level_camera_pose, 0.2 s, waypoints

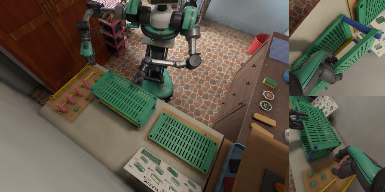R -343 753 657, 1 100 -4, 6 -4 -100, 23, tips 15 28 124, 24 66 125, 7 65 125, -10 40 66, -21 39 59. L -69 819 487, -54 -27 -80, 2 -95 31, 33, tips 15 -23 125, 21 -71 125, 4 -71 125, -12 -72 122, -27 -74 109. Base. Camera 1820, 1 89 46, 100 -1 0
R414688414501600496506496400023t500500500i500500500m500500500r500500500l500500500 L483705372446473420502405531033t500500500i500500500m500500500r500500500l500500500 B500500500

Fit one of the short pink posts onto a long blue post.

R411690412501600496505496400025t500498500i500502500m499502500l499500499 L485705375446473420502405531033i500499500
